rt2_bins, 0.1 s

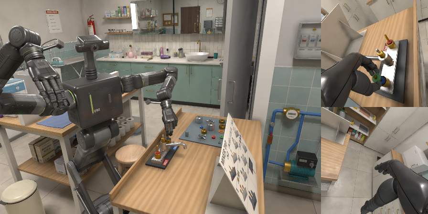R 367 -342 465, 0 0 -100, 100 0 0, 96, tips 15 -12 123, 21 106 124, 4 106 125, -13 107 122, -28 104 102. L 369 213 103, 3 -2 -100, -85 52 -4, 20, tips 15 -30 124, 24 -64 126, 6 -65 125, -10 -43 56, -22 -42 51. Base. Camera 1116 -592 703, -65 66 -37, 72 69 -4

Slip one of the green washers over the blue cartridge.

0 128 128 128 128 128 128 0 128 128 128 128 128 128 128 128 128 128 128 128 128 128 128 128 128 123 128 128 128 241 128 128 128 128 128 128 128 128 128 128 128 128 128 128 128 128 128 128
